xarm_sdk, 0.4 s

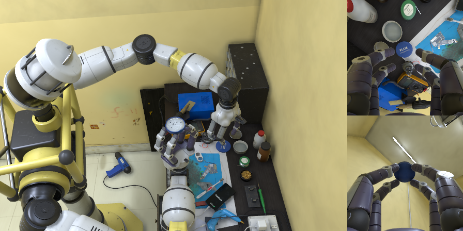R 561 -121 480, 0 0 100, -85 -53 0, 38, tips 30 -31 233, 29 33 234, -29 30 233, -29 -32 233. L 853 77 116, -1 0 -100, -83 -55 1, 66, tips 29 45 235, 29 -46 235, -29 -46 235, -29 46 234. Camera 437 -926 1488, 10 66 -75, 98 -21 -6
right.set_servo_cartesian([561.1, -120.7, 480.0, 0.1, -0.1, 122.3])
right.set_gripper_position(160)
right.move_thumb(30.2, -30.7, 233.0)
right.move_index(29.5, 32.9, 233.5)
right.move_middle(-29.5, 29.8, 232.8)
right.move_ring(-29.5, -32.4, 233.3)
left.set_servo_cartesian([852.8, 77.1, 116.5, 179.3, 0.4, -56.4])
left.set_gripper_position(276)
left.move_thumb(29.1, 45.2, 234.7)
left.move_index(29.5, -45.9, 234.8)
left.move_middle(-29.5, -45.8, 234.7)
left.move_ring(-29.5, 46.1, 234.4)

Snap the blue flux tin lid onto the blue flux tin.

right.set_servo_cartesian([560.8, -120.6, 480.2, 0.1, 0.0, 122.3])
right.set_gripper_position(96)
right.move_thumb(29.6, -25.8, 231.5)
right.move_index(29.5, 21.5, 230.2)
right.move_middle(-29.5, 21.2, 230.1)
right.move_ring(-29.5, -20.6, 229.5)
left.set_servo_cartesian([855.6, 78.3, 76.8, 180.0, -0.1, -53.4])
left.set_gripper_position(277)
left.move_thumb(29.1, 45.5, 234.7)
left.move_index(29.5, -46.5, 234.5)
left.move_middle(-29.5, -46.2, 234.8)
left.move_ring(-29.5, 46.2, 234.6)
